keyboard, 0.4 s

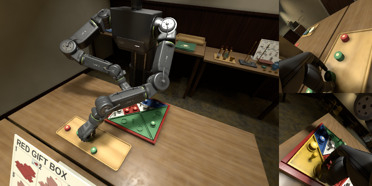R -34 552 627, 1 100 0, 84 -1 -55, 13, tips 13 21 104, 13 56 105, 6 37 53, -9 35 47, -18 35 43. L -212 564 336, 0 100 0, 83 0 56, 18, tips 13 -17 104, 13 -60 105, 6 -37 62, -8 -34 55, -18 -33 50. Base. Camera 594, 4 63 78, 100 -7 0

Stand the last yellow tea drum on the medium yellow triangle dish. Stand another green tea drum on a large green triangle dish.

R> a1 f3 z2 thumb -1 -13 3 index -2 12 3 ring 0 -1 0 L> f3 x18 thumb 0 -3 0 index 0 6 0
